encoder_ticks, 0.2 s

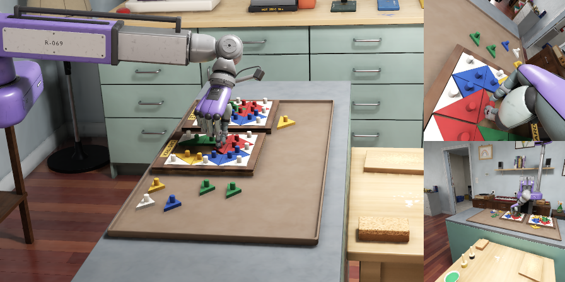R joints 4 83 153 -34 -98 114, 640 -151 44, 1 0 -100, -48 -88 0, 0, tips 16 39 122, 16 61 122, 7 33 73, -8 29 66, -17 31 58. Torso joints 701. Base. Camera 631 -1771 688, -1 93 -37, 100 -2 -6
2096,2994,153,1665,932,3348,0,16,39,122,16,61,122,7,33,73,-8,29,66,-17,31,58,701,0,0,2048

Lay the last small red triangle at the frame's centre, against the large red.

2097,2992,156,1665,933,3340,0,18,46,120,17,56,121,7,33,73,-8,29,65,-16,31,59,701,0,0,2048
